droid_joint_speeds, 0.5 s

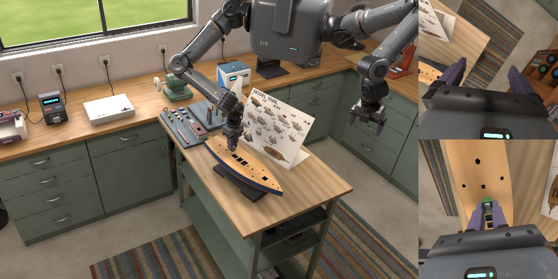R joints 50 32 -95 108 -73 -41 95, 282 -116 176, 0 0 -100, -92 40 0, 21. L joints -23 130 0 128 -62 26 124, 266 428 459, -34 5 -94, 21 98 -3, 94. Torso joints 773. Base. Camera 1525 401 1237, -71 -37 -61, -46 89 0

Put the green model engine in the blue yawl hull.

[0.02, -0.14, 0.01, -0.16, 0.01, 0.04, -0.02, 1.00, 0.00, 0.00, 0.00, 0.00, 0.00, 0.00, 0.00, 0.00, 0.000, 0.000, 0.000, 0.000]
